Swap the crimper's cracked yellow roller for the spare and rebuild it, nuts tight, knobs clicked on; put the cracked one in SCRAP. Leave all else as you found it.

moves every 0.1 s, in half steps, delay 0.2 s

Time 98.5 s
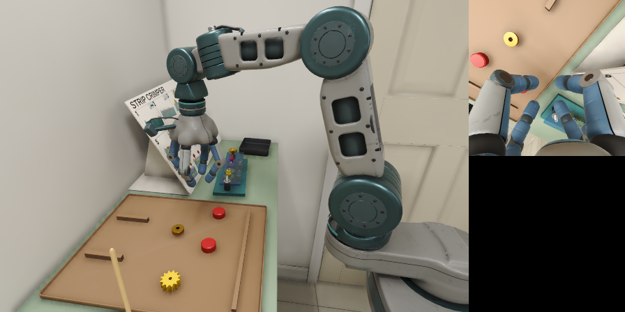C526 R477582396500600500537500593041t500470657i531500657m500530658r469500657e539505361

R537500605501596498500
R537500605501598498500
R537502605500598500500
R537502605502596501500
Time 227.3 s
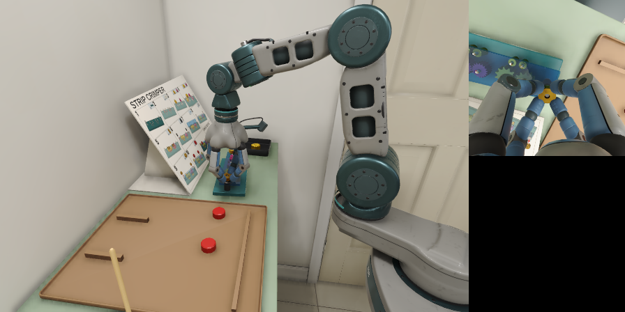C526 R494591410499600500429499430020t500481656i520500656m500520656r481500656e554503376

R498500499498612499500
R498500499501614498500
R498500499501614498500
R498500499500614500500
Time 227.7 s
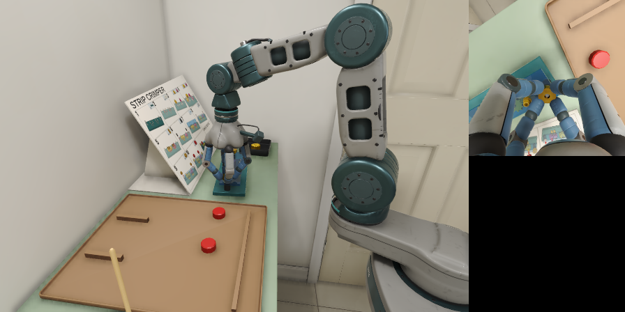C526 R494591410500600500400500506020t500480656i520500656m500520656r481500656e552503373

R498500499500614500500
R498500499500614500500
R498500499500612500500
R498500499500612500500
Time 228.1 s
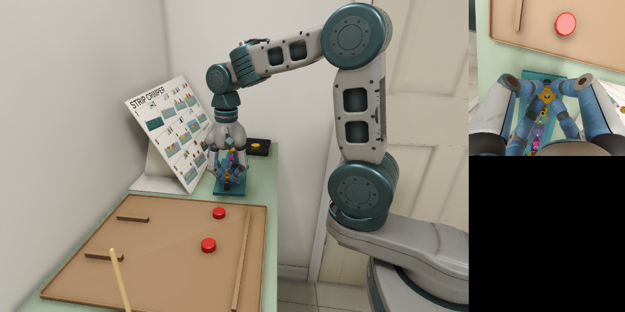C526 R494591410500600500430500571020t500480656i520500656m500520656r481500657e550503370

R498500499500614500500
R498500499500614500500
R498500499500614500500
R497500501500614500500
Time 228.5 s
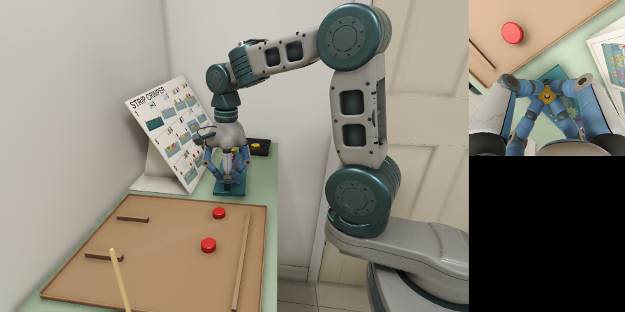C526 R494591410500600500506500600020t500481656i520500656m500520656r481500657e548503367

R499500502500614500500
R499500502502614501500
R499500502502606501500t500509496i487500494m500486493r514500493
R499500502500566500500t500503499i496500498m500495498r505500498
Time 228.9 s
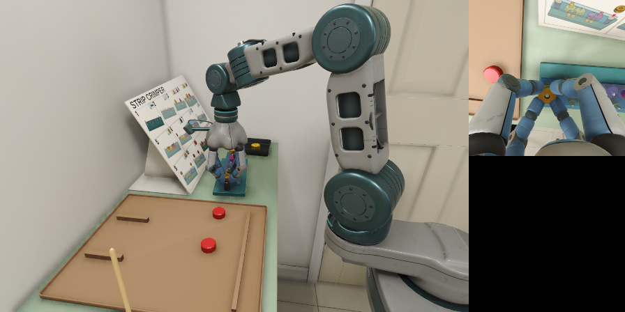C526 R494591410500600499578500563020t500481656i520500656m500520656r481500657e546503365

R499500502500514500500t500499500i501500500m500501500r499500500
R500500500500456500500t500497500i503500500m500503500r497500500
R500500500500412500500t500497500i503500500m500503500r497500500
R500500500500392500500e513496517
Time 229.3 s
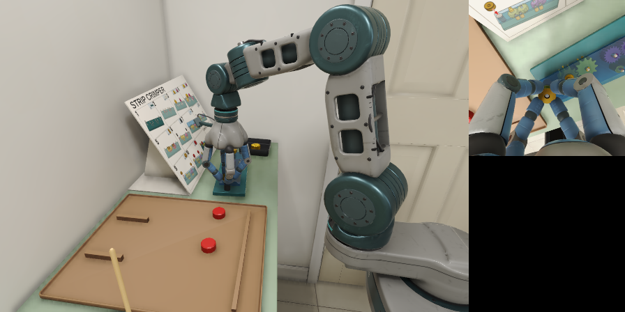C526 R494591410500600500598500519022t500480657i521500656m500521657r480500657e545504363

R500500500500388500500
R502500501500386500500
R500500500500386500500t500499500m500501500r498500500
R500498500500386500500t500498500i501500500m500502500
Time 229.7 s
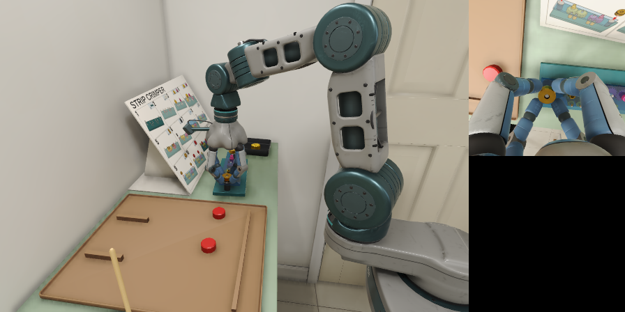C526 R494591410500600500561500579028t500477657i524500656m500524657r477500657e547503366

R500498500500386500500t500497501i502500501r497500501
R500500500500386500500m500502501r498500500
R500500500498386499500i502500501
R500500500498386499500r499500500
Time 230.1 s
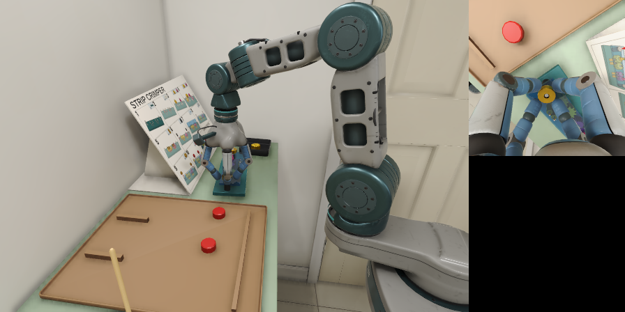C526 R494591410500600501472499596032t500474657i525500657m500526657r474500657e550502369

R500500500500388500500
R500500500500388500500
R500500500500386500500
R500500500500386500500
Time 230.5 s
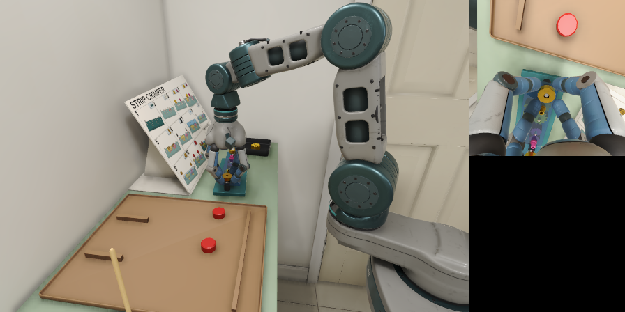C526 R494591410500600500410500544034t500474658i526500657m500527658r473500657e552502372

R500500500500386500500
R500498500500388500500
R500500500500388500500
R500500500500386500500
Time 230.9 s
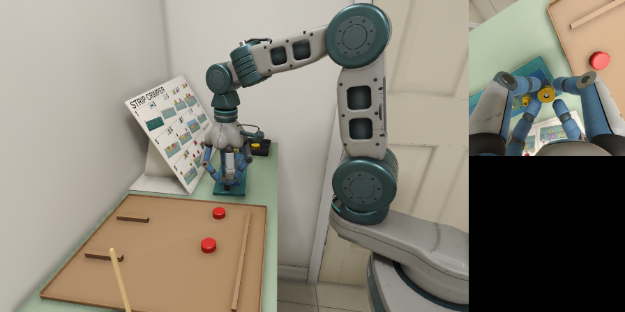C526 R494591410500600500404500472034t500474658i526500657m500527658r473500657e553503375

R500500500500386500500
R500500500500386500500
R500500500500386500500
R500500500500386500500
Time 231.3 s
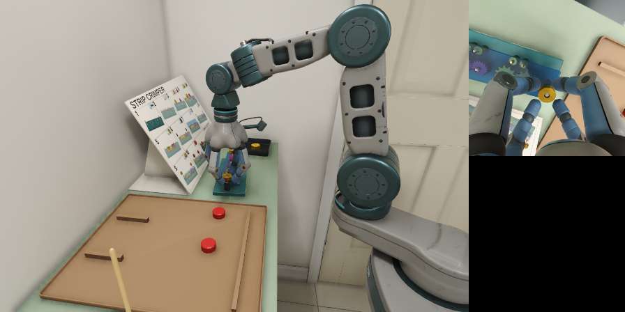C526 R494591410500600500457500410034t500474658i526500657m500527658r473500657e555503378

R502500501500388500500
R502498501500388500500
R500498500500394500500
R498500499499432502500
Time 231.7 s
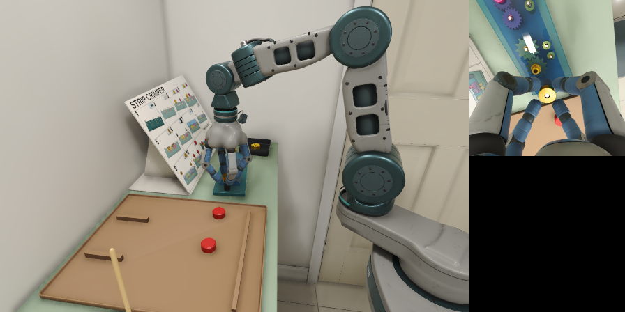C526 R494591410500600500547500412034t500474658i526500657m500527658r473500657e557503382

R500500500499474502500
hold
R500500500
hold
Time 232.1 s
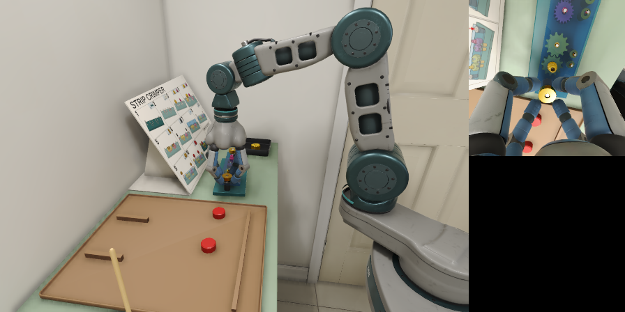C526 R494591410500600500578500438034t500474658i526500657m500527658r473500657e558503383

hold
R500500500500502500500t500505500i495500500m500495500r505500500
R500500500500504500500
R500500500500508500500t500506500i495500500m500494500r505500500
R500500500500516500500t500501499i499500499m500498499r501500499
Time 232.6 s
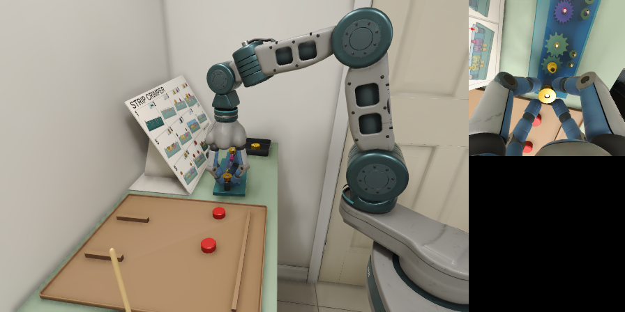C526 R494591410500600500577500437027t500477658i523500657m500524658r476500657e558503383

R500500500500546500500t500505498i493500497m500492497r507500497
R500500500500580500500t500510495i485500493m500484492r515500493
R500500500500602500500t500514494i479500490m500479489r521500490
R500500500500610500500t500513494r519500490
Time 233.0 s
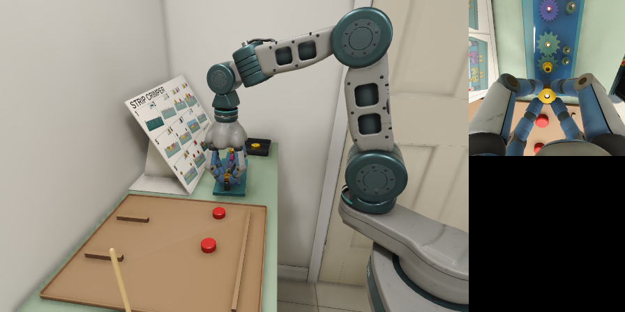C526 R494591410499600500553500415022t500480657i521500657m500521657r479500657e557503382

R500500500501614498500t500512494i481500490
R498500499499614497500
R498500499500614500500
R500500500500614500500
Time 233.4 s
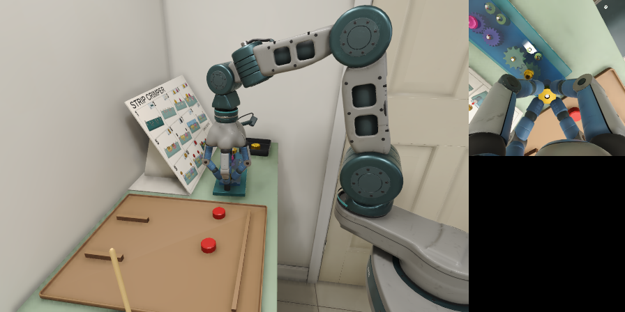C526 R494591410500600500484500401021t500481657i520500657m500520657r480500656e556503380

R498500499500614500500
R498500499500612500500
R498500499500612500500
R498500499500614500500
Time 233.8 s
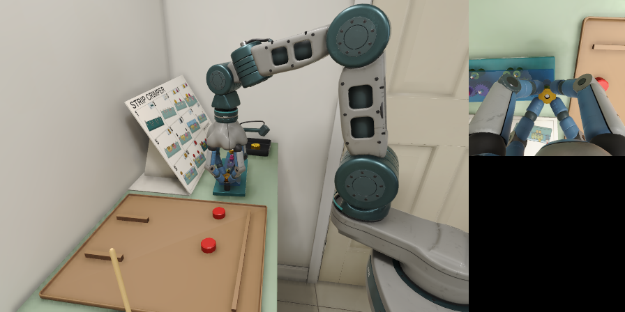C526 R494591410500600500416500446021t500481657i520500657m500520657r480500656e554503377

R498500499500614500500
R498500499500614500500
R497500501500614500500
R497500501500614500500
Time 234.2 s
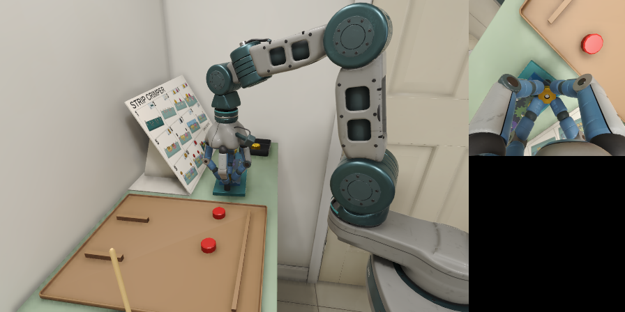C526 R494591410500600500407500536021t500481657i520500656m500520657r480500656e552502372

R497500501500614500500
R499500502500614500500
R499500502500614500500
R499500502500614500500
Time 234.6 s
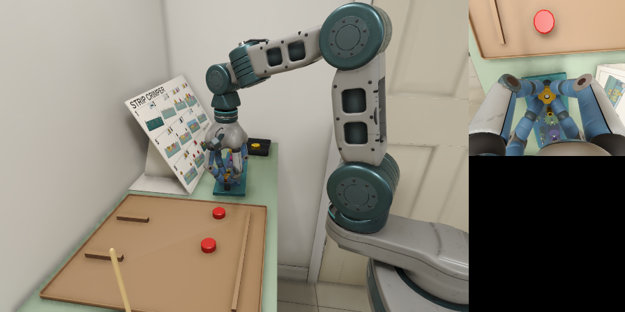C526 R494591410500600500465500594021t500481657i520500656m500520657r480500656e549503369

R499500502500614500500
R499500502500614500500
R500500500500614500500
R500500500501612498500
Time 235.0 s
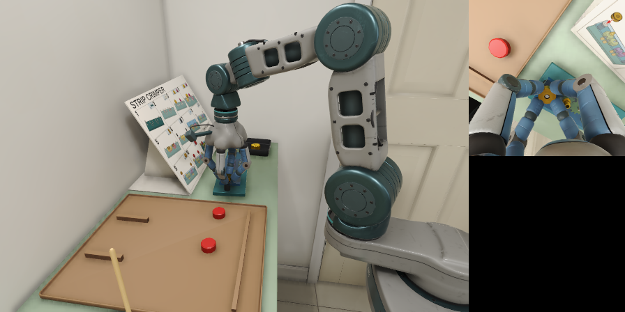C526 R494591410500600499537501593021t500481657i520500656m500520657r480500656e547503367

R500500500501612498500
R500500500500606500500t500509496i486500493m500485493r514500494
R500500500502566501500t500503499i495500498m500495498r505500498
R500500500500514500500t500499500i501500500m500501500r499500500
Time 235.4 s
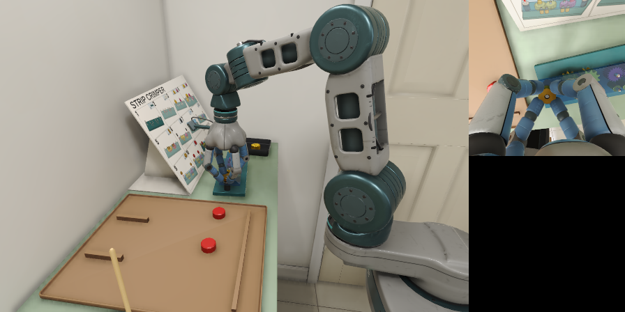C526 R494591410500600500593500536021t500481657i520500656m500520657r480500656e545503364

R500500500500456500500t500497500i503500500m500503500r497500500
R500500500500414500500t500496500i504500500m500504500r496500500
R500500500500392500500
R500500500500388500500t500497500e513498517
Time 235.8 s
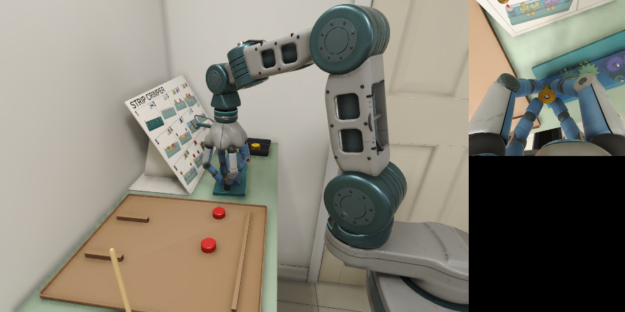C526 R494591410500600500592500539026t500478657i522500657m500523657r477500657e545503364

R500500500500386500500t500498500i502500500
R500498500500386500500t500498500m500501500r499500500
R500498500500386500500m500501500r498500500
R500500500500386500500i501500500
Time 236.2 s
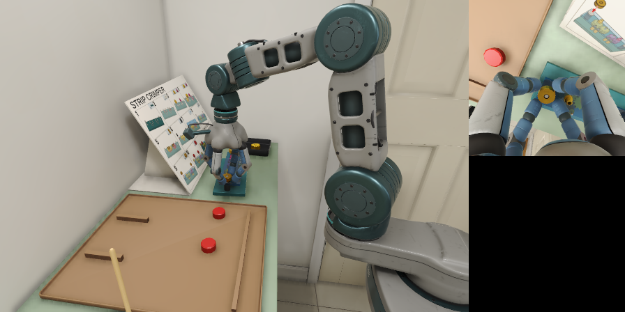C526 R494591410500600500534500594032t500475657i525500657m500525657r475500657e547503366

R500500500500386500500
R500500500500386500500
R502500501498388499500
R502500501498388499500
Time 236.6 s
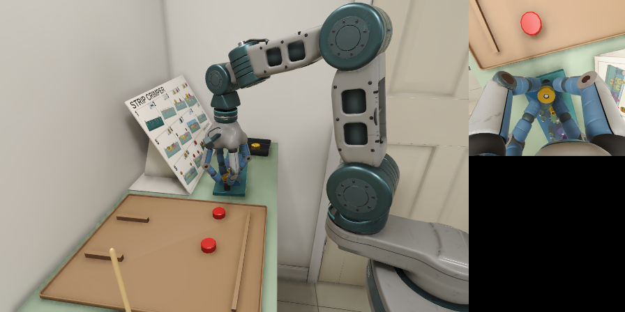C526 R494591410500600501443499582034t500474657i526500657m500526657r473500657e550503370

R500500500500386500500
R500500500500386500500
R500500500500386500500
R500500500500386500500
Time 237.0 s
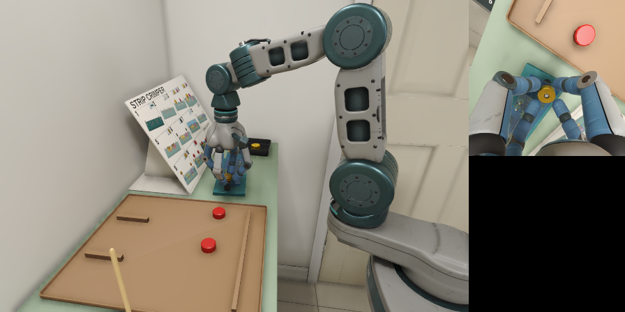C526 R494591410500600500401500513034t500474657i526500657m500526657r473500657e552503373

R500500500500388500500
R500498500500388500500
R500500500500386500500
R500500500500386500500
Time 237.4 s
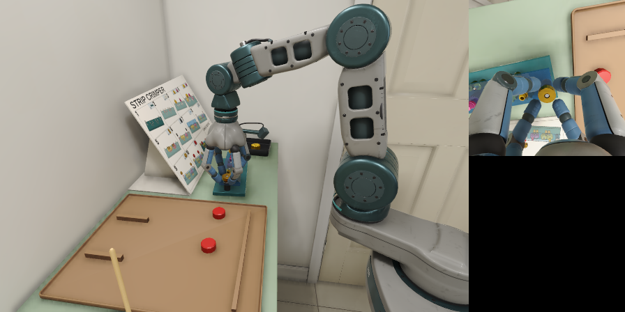C526 R494591410500600500423500436034t500474657i526500657m500526657r473500657e554503377

R500500500500386500500
R500500500500386500500
R500500500500386500500
R500500500500388500500
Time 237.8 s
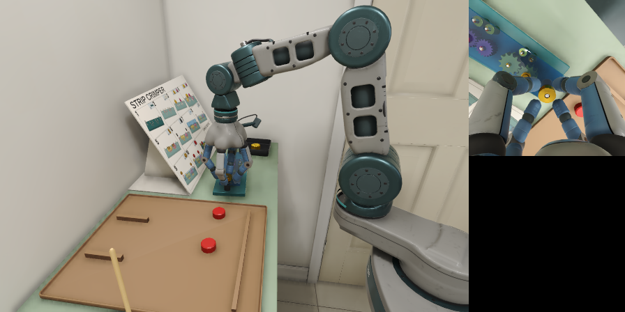C526 R494591410500600500497500400034t500474657i526500657m500526657r473500657e556503380

R500498500500388500500
R500498500500394500500
R500500500500432500500
hold
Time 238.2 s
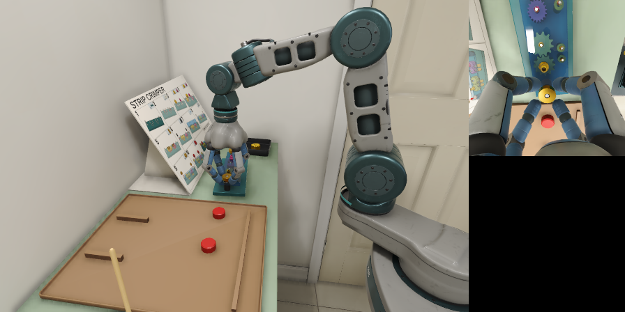C526 R494591410500600500571500429034t500474657i526500657m500526657r473500657e557504382

R500500500499496502500
hold
hold
hold
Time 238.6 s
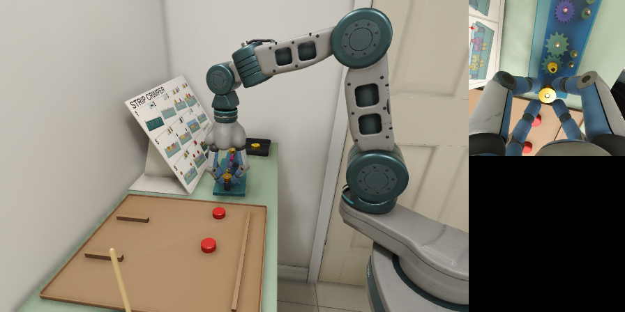C526 R494591410500600500578500438034t500474657i526500657m500526657r473500657e558504383

R500500500500502500500t500504500i496500500m500495500r504500500
R500500500500504500500
R500500500500508500500t500504500
R500500500500516500500t500504500i496500500m500496500r504500500
R500500500500546500500m500501500
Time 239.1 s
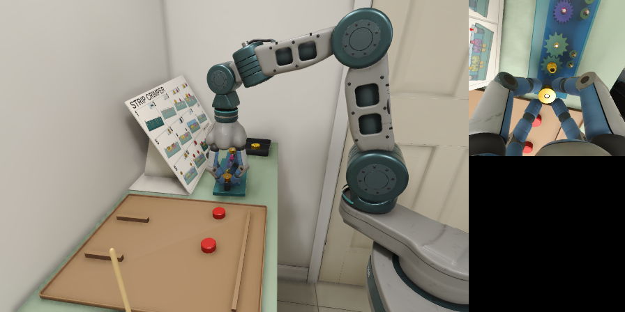C526 R494591410500600500577500436027t500477657i523500657m500523658r476500657e558504383

R500500500500580500500t500503498i494500497m500492496r506500497
R500502500500602500500t500508495i487500493m500484492r513500493
R500502500500610500500t500512493i481500489m500477488r520500489
R498500499500614500500m500479489r518500490
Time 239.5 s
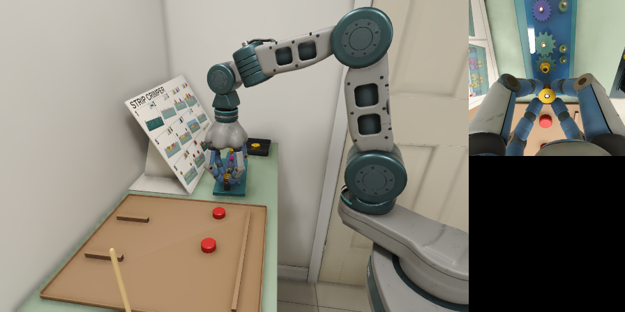C526 R494591410499600500553500415025t500479657i522500657m500523658r478500657e557503382

R498500499498614499500t500511495i483500491r518500491
R498500499498614499500
R500500500501614498500
R500500500501614498500
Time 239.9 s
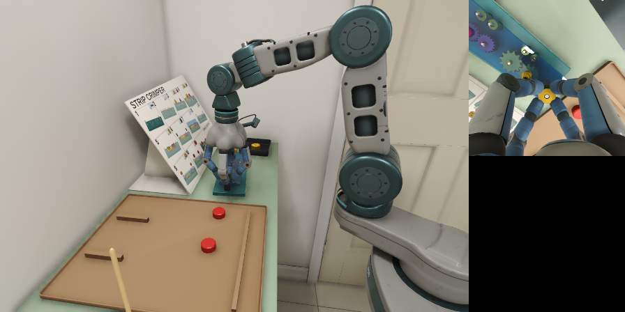C526 R494591410499600499463499407021t500480656i520500656m500520657r480500656e555503378

R498500499500612500500
R498500499500612500500
R499500502500614500500
R498500499500614500500
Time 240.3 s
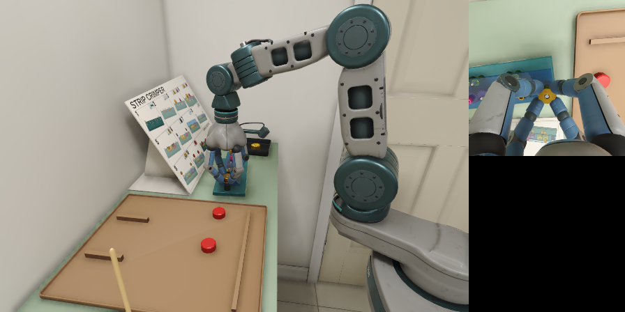C526 R494591410500600500411500455021t500480656i520500656m500520657r480500656e554503376

R498500499500614500500
R499500502500614500500
R499500502500614500500
R498500499500614500500
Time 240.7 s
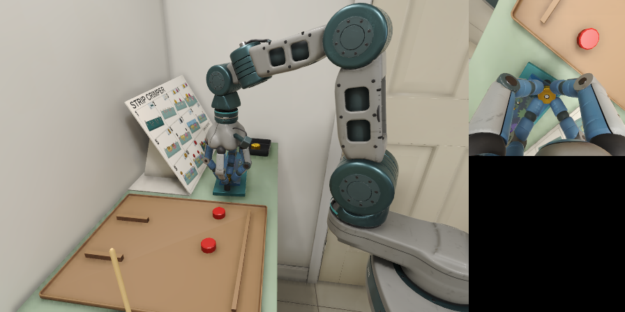C526 R494591410500600500407500536021t500480656i520500656m500520656r479500656e552503372

R499500502500614500500
R499500502500614500500
R500500500500614500500
R500500500500614500500
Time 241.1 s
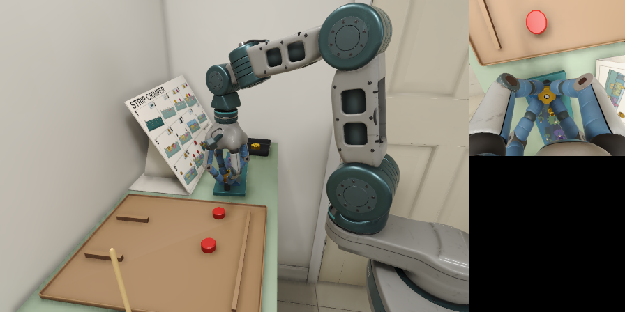C526 R494591410500600500465500594021t500480656i520500656m500520656r479500656e549503369

R500500500500614500500
R500500500500614500500
R500500500500612500500
R500500500500612500500
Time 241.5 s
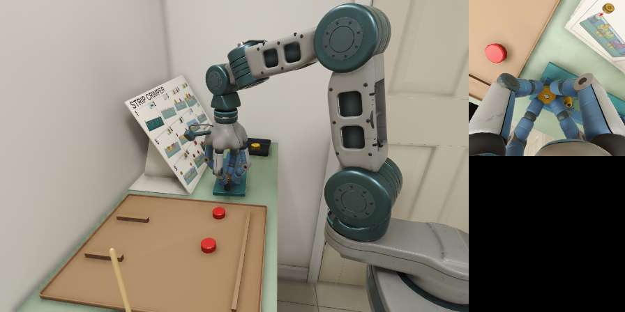C526 R494591410500600500555500583021t500480656i520500656m500520656r479500656e546503365

R500500500500606500500t500508497i487500494m500485493r513500494
R500500500500566500500t500503499i496500498m500495498r504500498
R500500500500514500500t500499500i501500500m500501500r499500500
R500500500500456500500t500497500i503500500m500503500r497500500
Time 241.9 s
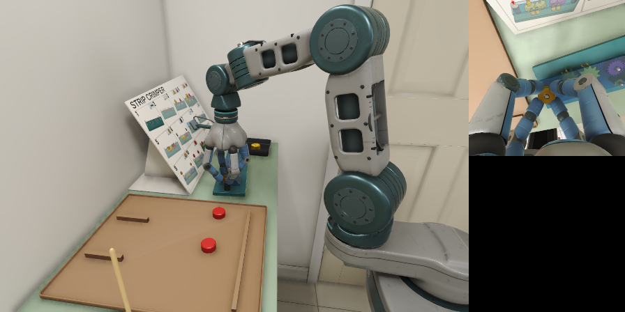C526 R494591410500600500598500521022t500480656i520500656m500520657r479500656e545504363

R500500500500414500500
R500500500500392500500e512496515
R500500500502388501500t500499500i501500500m500502500
R500498500500386500500t500499500i502500500m500502500r499500500
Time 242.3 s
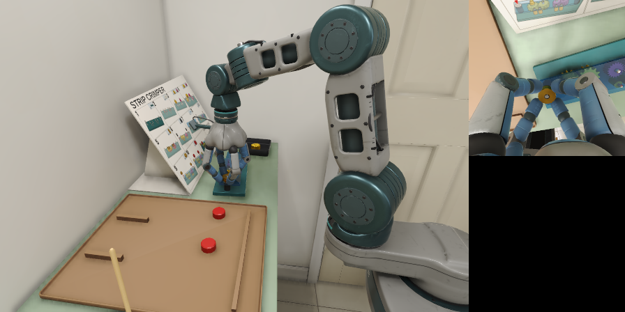C526 R494591410500600500588500548027t500477656i523500656m500523657r477500656e545504364

R500498500500386500500
R499500502500386500500t500498501i502500501m500502500r498500501
R500500500500386500500t500498501i502500501
R500500500500386500500r498500501
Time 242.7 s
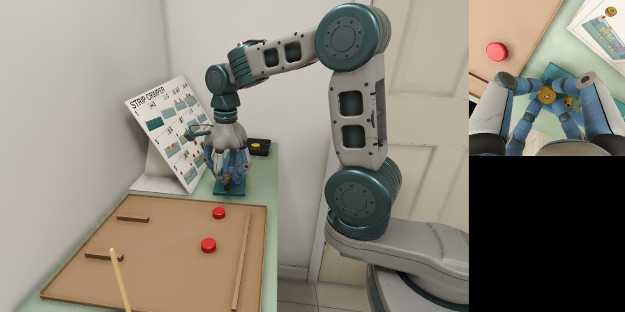C526 R494591410500600500524500597030t500476656i524500656m500525657r476500656e548503367

R500498500500388500500
R500500500498388499500t500499500
R500500500498386499500
R502500501500386500500
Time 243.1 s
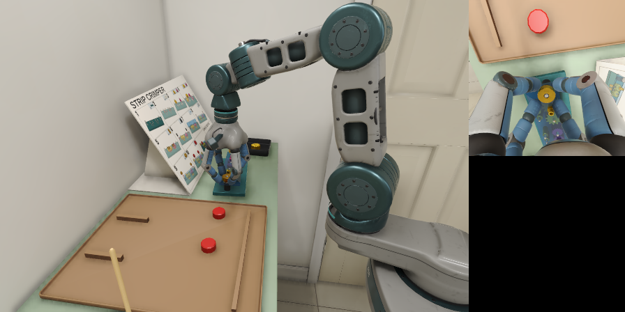C526 R494591410500600500436499577033t500474657i526500657m500526657r474500657e550503371

R502500501500386500500
R500500500500386500500
R498500499500386500500
R500500500500388500500
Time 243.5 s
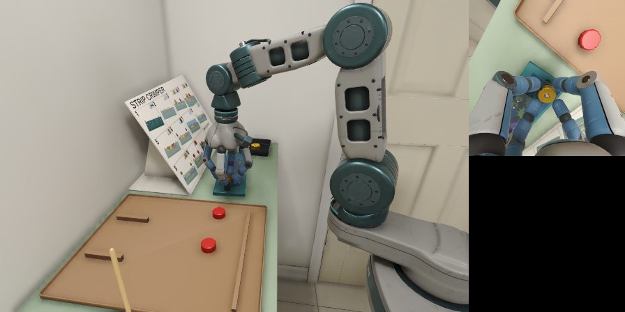C526 R494591410500600500400500503034t500473657i526500657m500526657r474500657e553503374

R500500500500388500500
R500500500500386500500
R500500500500386500500
R500500500500386500500
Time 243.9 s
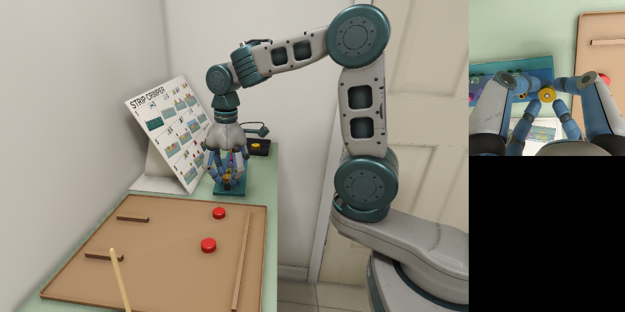C526 R494591410500600500423500436034t500473657i526500657m500526657r474500657e554503377

R500498500500386500500
R500498500500386500500
R500500500500388500500
R500500500500388500500
